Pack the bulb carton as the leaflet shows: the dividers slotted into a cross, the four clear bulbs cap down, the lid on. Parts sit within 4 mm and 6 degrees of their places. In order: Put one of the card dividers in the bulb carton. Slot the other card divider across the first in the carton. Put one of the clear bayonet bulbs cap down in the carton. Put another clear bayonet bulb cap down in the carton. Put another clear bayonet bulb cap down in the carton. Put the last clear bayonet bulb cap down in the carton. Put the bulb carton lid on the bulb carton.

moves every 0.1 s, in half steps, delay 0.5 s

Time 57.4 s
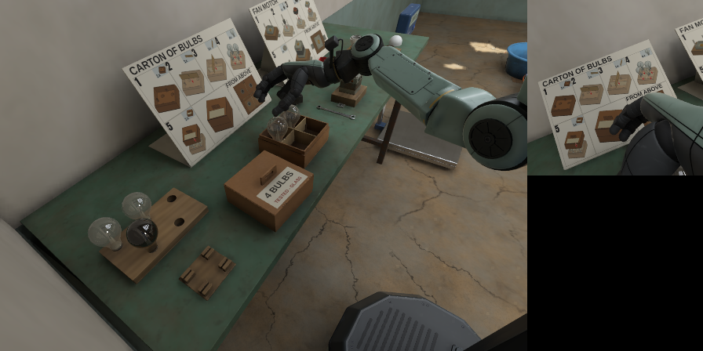C545 R491596415428557460451500587070t519512649i531600650m509601650r487548579e581564333

R420498433502482498500
R420498433504482496500
R418498432504482496500
R418498432504482496500
R420500433508484495500
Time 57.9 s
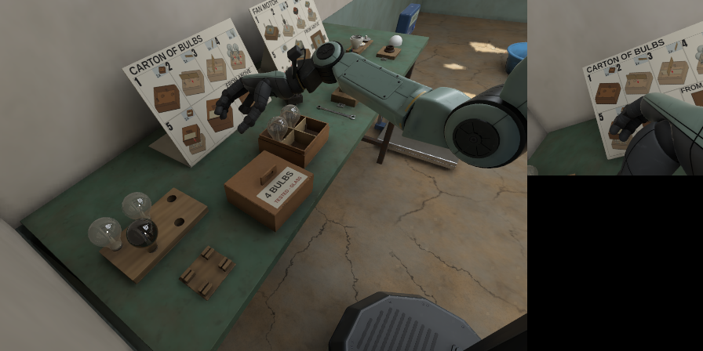C545 R468595396436556446436500577070t519512649i531600650m509601650r487548579e574562334

R420502431510484495500
R423508429511484493500
R425516429513484491500
R438524444513488493500
R458532463508492497500
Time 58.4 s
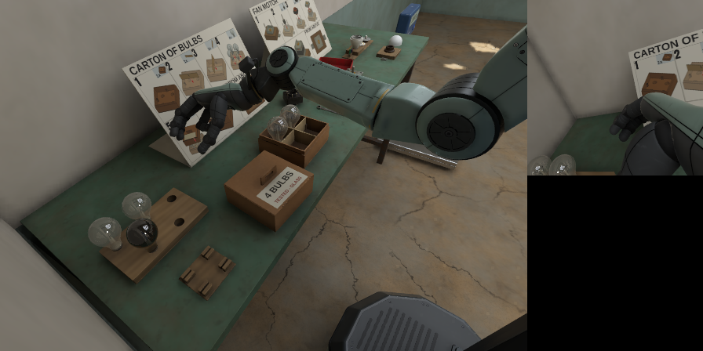C545 R446595377449559438423500564070t519512649i531600650m509601650r487548579e562559336

R481528483504494498500
hold
hold
R500500500502502500500
R500500500
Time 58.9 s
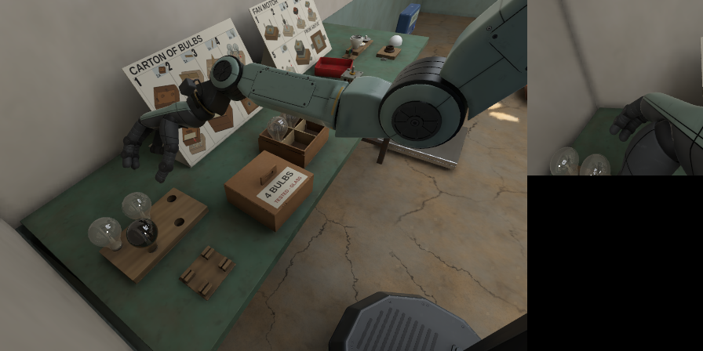C545 R425599358463569438414500551070t519512649i531600650m509601650r487548579e547552336

hold
hold
hold
R495516490
R487530479
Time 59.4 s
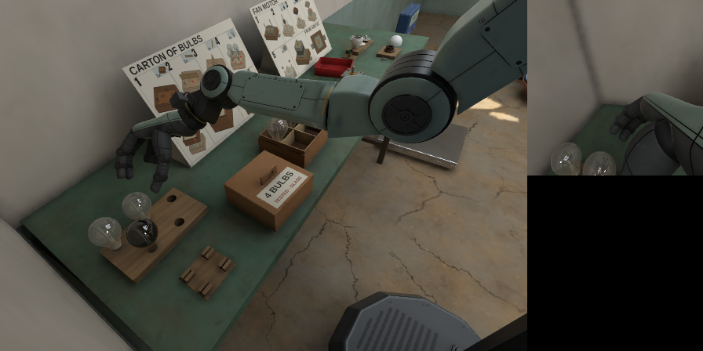C545 R423603356465571438413500549070t519512649i531600650m509601650r487548579e544551337

R486534475
R487532477
R489528481500500500500
R491522483
R497512490
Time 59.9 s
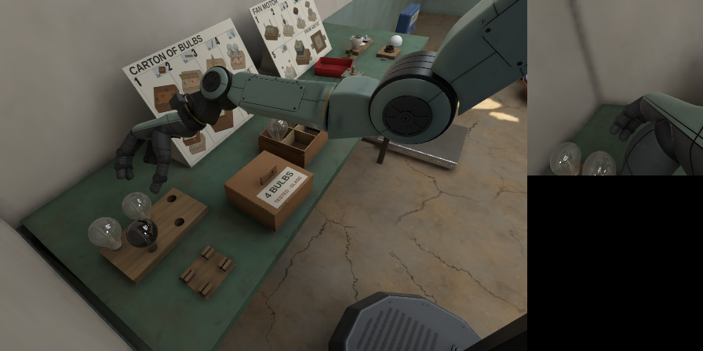C545 R422605355465571438413500549070t519512649i531600650m509601650r487548579e543550336

hold
R500500500
Rt500502500i500498500m500498500
Rt500505500i500495500m500495500
hold
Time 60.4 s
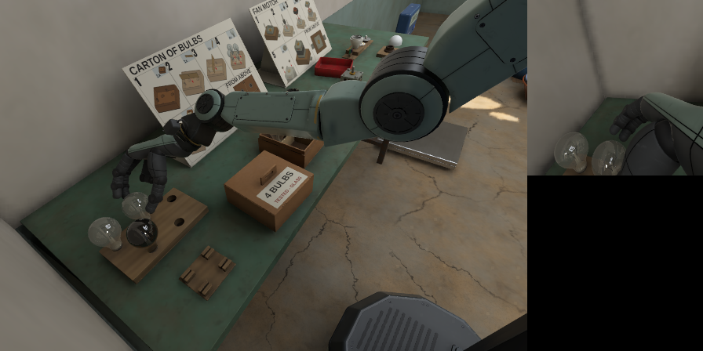C545 R419612350465570438413500549070t519512649i531600650m509601650r487548579e540549335

Rt500504500i500495500m500495500
Rt500504500i500495500m500495500
Rt500504500i500495500m500494500
Rt500504500i500495500m500494500
Rt500504500i500494500m500494500
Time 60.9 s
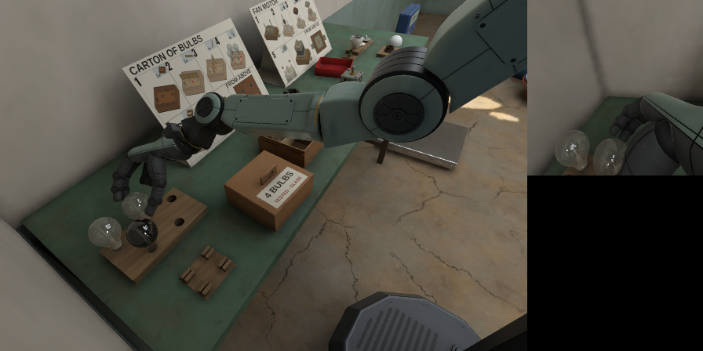C545 R419613349465571438413500549064t519514649i531597650m509598650r487548579e540549335

Rt500499500i500494500m500500499
Ri500494500
Rt500504499i499499499m500497499
Rt501511498i499498499m499494499r500500498
Rt501516498i499496499m499492499r500500496
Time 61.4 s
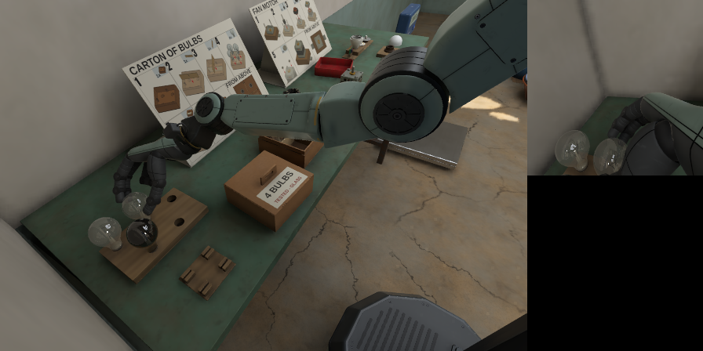C545 R419613349465571438413500549053t519519649i531590650m509591650r487548579e540549335

Ri499494499
Rr500500496
Rr500500497
R500498500r500500497
R500490500r500501497
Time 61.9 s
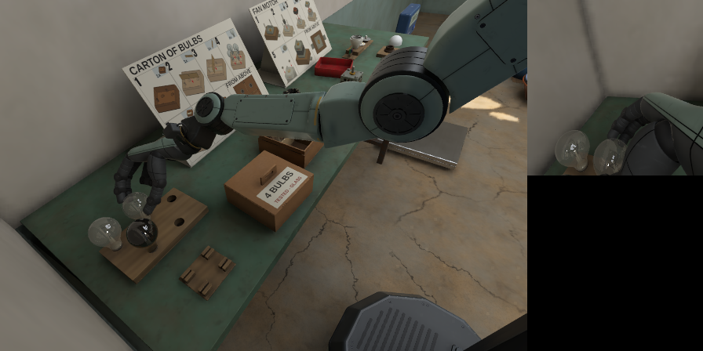C545 R419613349465571438413500549050t519519648i531587650m508589650r487549578e540549335

R500480500
R500468500r500501497
R500460500
R500462500r500501497
R500468500
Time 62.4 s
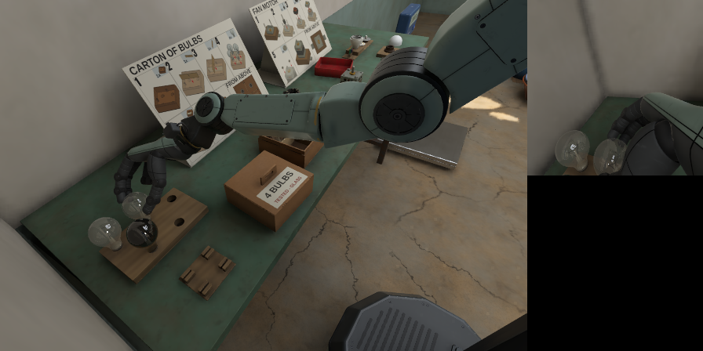C545 R419613349465571438413500549049t519520649i530587650m508589650r487549573e540549335

R500480500
Rt500513498m500492498r500501499
hold
hold
R509476509500508500500
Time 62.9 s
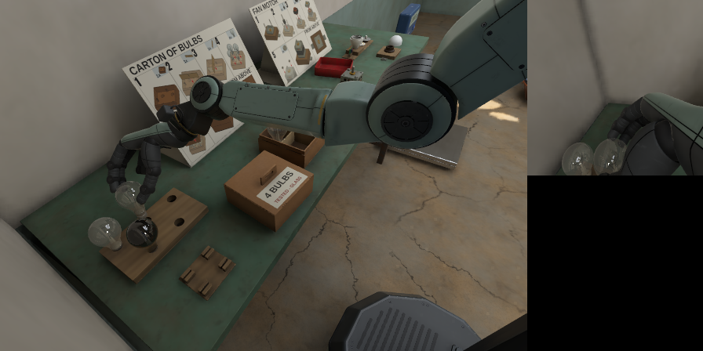C545 R419603349465571438413500549049t519520649i530587650m508589650r487550568e542551334

R521454517500518500500
R534446528500526500500
R544446537500530500500
R551450542500532500500
R555456546500534500500
R559464546500536500500
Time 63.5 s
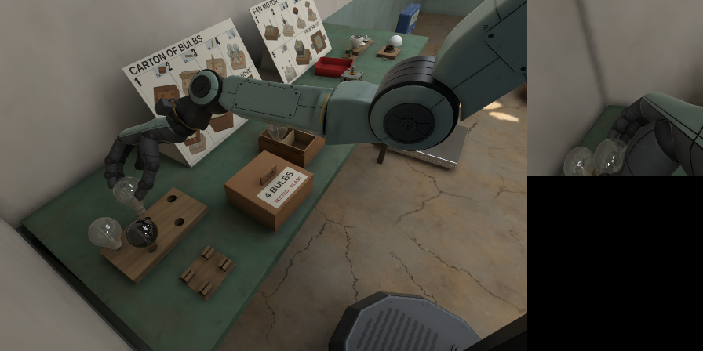C545 R420600350464571439414500551049t519520648i530587650m508589650r487551567e544552333

R563470544500536500500
R567474543500534500500
R567478541500534500500
R568484539500534500500
R568488539502534498500
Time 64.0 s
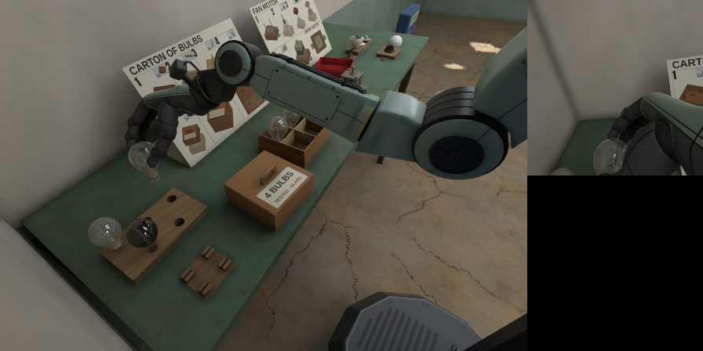C545 R432586361448571453433500574049t519520648i530587650m508589650r487551567e559560326

R570490539502536498500
R570494537500536500500
R570498533500536500500
R568502533500536498500t499513498i500494499
R568504531502536498500
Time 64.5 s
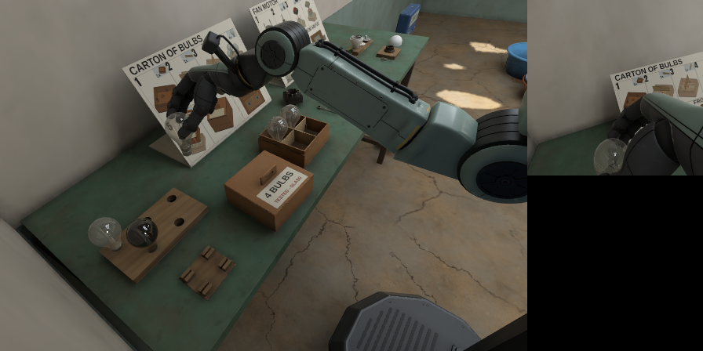C545 R450578374434571473462500592049t519520648i530587650m508589650r487551567e573565320

R568508531502534498500
R566510528500534498500
R564512528500536498500
R564518528500536498500
R562520526502536498500
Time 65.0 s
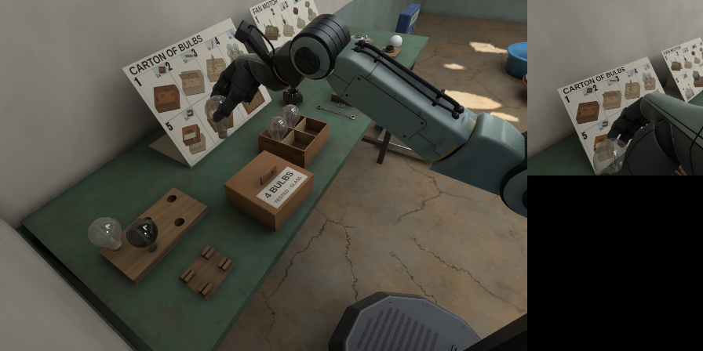C545 R469577384429571497495500600049t519520648i531586650m508589650r487551567e584567313

R561522524502536498500
R559526524500536498500
R559530524500536498500
R557534524500536498500t502513498i499495499
R551538521500536498500
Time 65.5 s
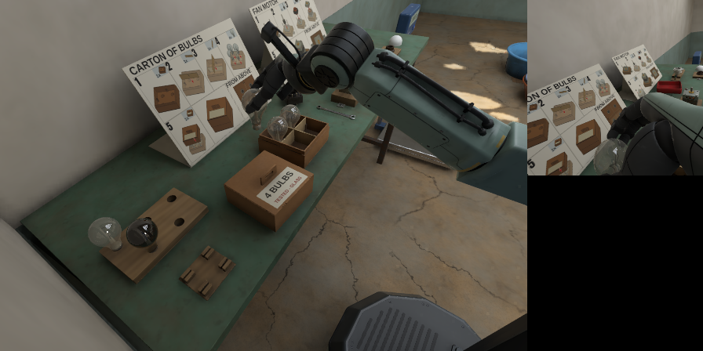C545 R489579393433571521529499596049t518520648i531586650m508589650r487551567e591567308

R543544517500536498500
R529546512500528498500
R516544507500518498500
R506528502
R500510500
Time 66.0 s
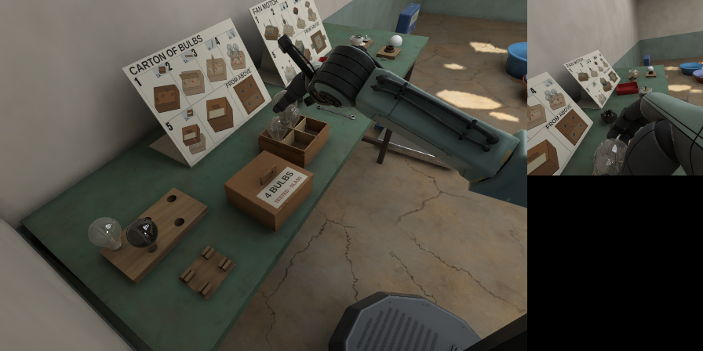C545 R506586401444571542559498581049t518520648i531586650m508589650r487551567e594567307

hold
hold
R500518500498502498500
R502536500
R502544500
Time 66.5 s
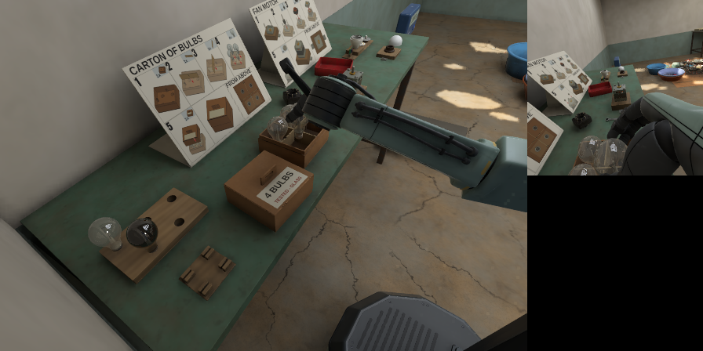C545 R514597404455571554575498566049t519520648i531586650m508589650r487551567e592567308

R502542498
R500532498
R500522498
R500518500
R500514500
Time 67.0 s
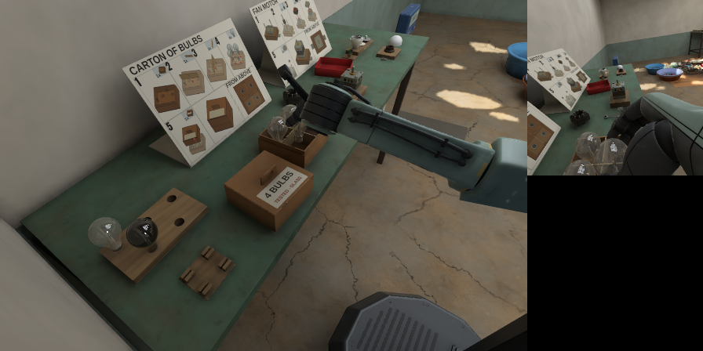C545 R514601404456572553576498565049t519520648i531586650m508589650r487551567e592567308

R500508500
Rt500513499m500491497
hold
hold
R500504500
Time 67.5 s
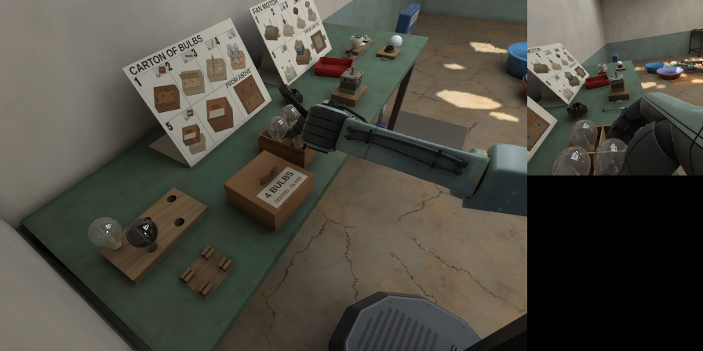C545 R514610404456572553576498565049t519520648i531586650m508589650r487551567e592567308

R500510500
R500510500
R500506500t500511499i500497500m500494499
Rt500504500i500499500m500498500
R502500500t500499500i500501500m500501500
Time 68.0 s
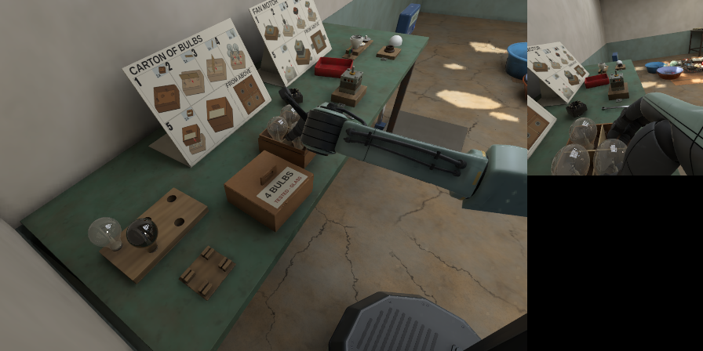C545 R514611404456572553576498565049t519519649i531586650m508588649r487551567e592567308

hold
R500500500t500499500i500501500m500501500
Rt500499500i500501500m500501500
Rt500497500i500503500m500503500
Rt500494500i500509500m500507500r500499504
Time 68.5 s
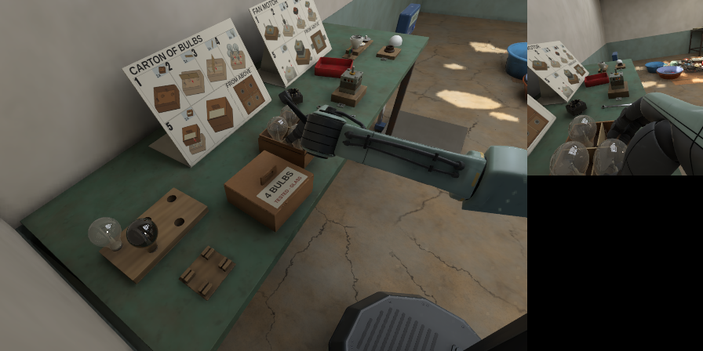C545 R514613404456572553576498565050t519519649i531586650m508589650r487551567e592567308

Ri500510500m500507500r500499506
Rt500498500m500505500r500499506
Rt500501500i500504500r500499507
R500496500m500501500r500499506
R500480500r500499505
R498462498t500499500i500502500m500502500r500499503
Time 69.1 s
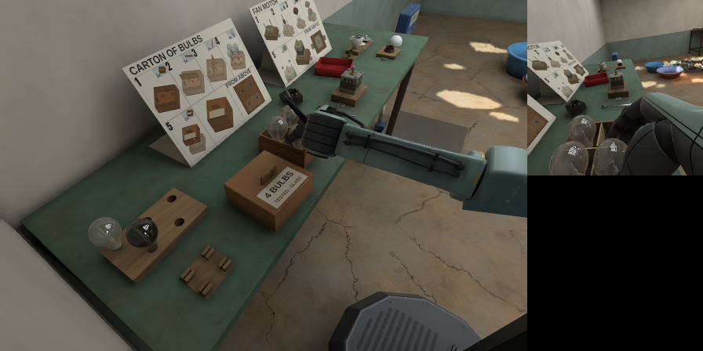C545 R514613404456572553576498565058t519514649i531591650m508593650r487551568e592567308

R489444491502492502500m500503500
R473438482504482504500m500502500
R450448469507474509500
R431462457509470511500
R423474451509468513500
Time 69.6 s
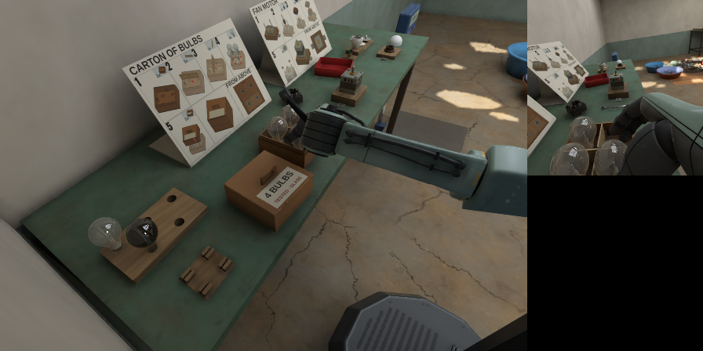C545 R514611404456572553576498565066t519513649i531598650m508598650r487549578e592567308

R419480449507468513500
R417486446505468510500
R415490446503468510500
R415494448503466510500
R415496448501466508500
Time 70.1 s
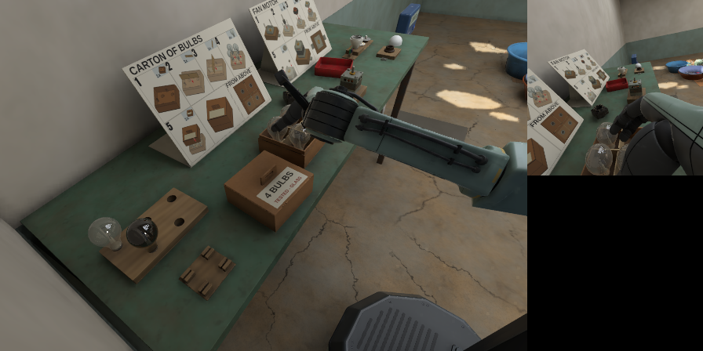C545 R503597397444567548563498578069t519512649i531600650m508600650r487548580e595567307

R415496446500466506500
R415498446500466506500
R415500446500466504500
R415502446498466500500
R416506444498466498500
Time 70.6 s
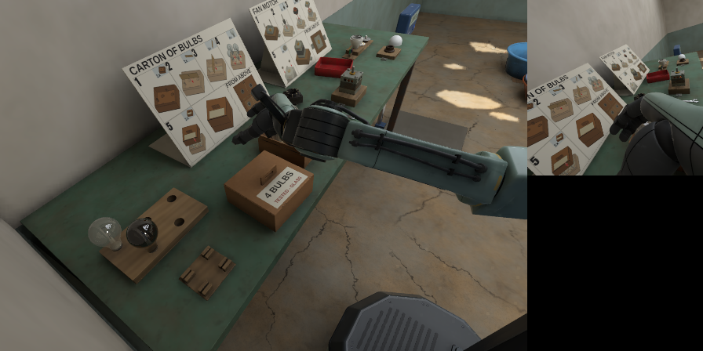C545 R479592382425559531537498593069t519512649i531600650m508600650r487548580e594567308

R416506444498466496500
R416508444500466494500
R418510444501464492500
R420512443501464488500
R422516445503466486500
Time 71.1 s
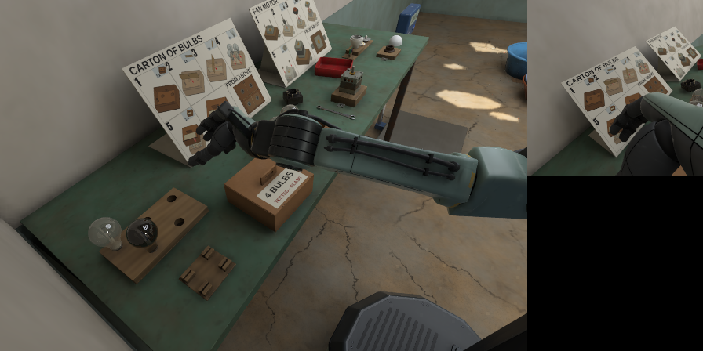C545 R454592366418556506507499600069t519512649i531600650m508600650r487548580e585567310

R425522447503468486500
R433526449503470486500
R451528461505474490500
R470528476502482494500
R487518491500492496500
